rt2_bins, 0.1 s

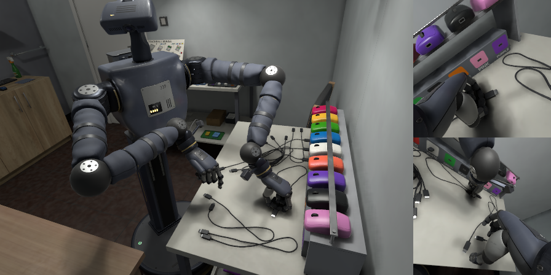R 394 -4 82, 0 0 -100, 97 25 0, 50, tips 15 2 124, 15 91 125, 6 43 74, -10 40 66, -21 39 59. L 595 126 -6, 9 -11 -99, -92 -40 -4, 0, tips 18 -38 105, 19 -51 107, 7 -44 65, -10 -41 58, -21 -41 52. Base. Camera 947 -410 672, -69 51 -51, 63 77 -8

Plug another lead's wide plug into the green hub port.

0 128 128 128 128 128 128 122 128 128 128 128 128 128 128 128 128 128 128 128 128 128 128 128 128 128 128 128 128 255 128 127 128 128 128 128 128 127 128 127 127 127 128 127 127 128 128 128
